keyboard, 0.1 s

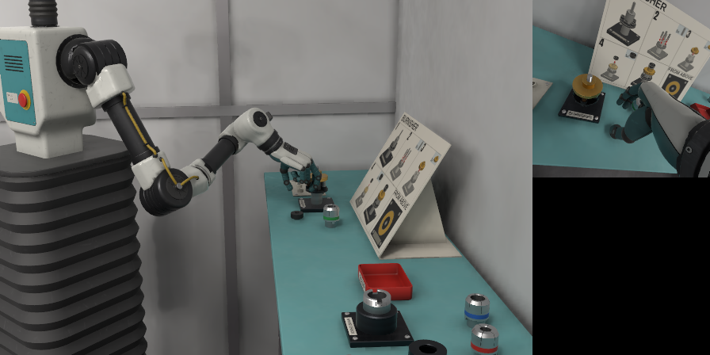R 85 490 1679, 11 97 23, 98 -7 -20, 44, tips 15 17 124, 24 76 125, 6 76 125, -10 40 66, -21 39 59. Base. Camera 578, 0 27 96, 100 2 0

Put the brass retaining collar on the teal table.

> d1 r4 w2 i1 e1 l1
